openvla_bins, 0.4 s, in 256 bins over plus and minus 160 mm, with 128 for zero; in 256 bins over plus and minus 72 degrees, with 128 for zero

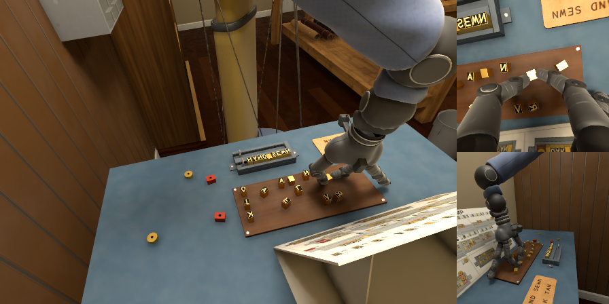R 261 68 626, 0 55 84, 100 0 0, 65, tips 0 -17 177, 15 15 179, -15 125 156. Base. Camera 528, -10 -73 -68

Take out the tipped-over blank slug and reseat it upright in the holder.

127 120 120 128 128 128 82 128 128 128 128 128 128 128 128 128 128 128 128
